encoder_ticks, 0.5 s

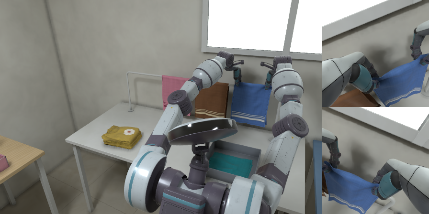R joints 136 13 -56 34 62 -75 21, 1080 -135 1194, 9 21 -97, 100 0 9, 1, tips 21 48 152, 29 66 154, 6 72 156. L joints 141 9 -77 31 78 -69 28, 1079 50 1192, 8 -21 -97, -100 -1 -8, 1, tips 21 -47 152, 29 -66 154, 5 -72 156. Torso joints 292. Base. Camera -554 -242 1816, 78 43 -44, 46 -88 -4
3591,2198,1412,2438,2748,1200,2283,1,21,48,152,29,66,154,6,72,156,3657,2146,1170,2403,2940,1268,2363,1,21,-47,152,29,-66,154,5,-72,156,292,0,0,2048

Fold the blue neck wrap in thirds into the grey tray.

3590,2199,1411,2440,2748,1194,2287,0,22,55,150,29,61,152,6,63,153,3657,2146,1169,2403,2940,1262,2365,0,22,-50,151,29,-64,153,6,-66,153,292,0,0,2048
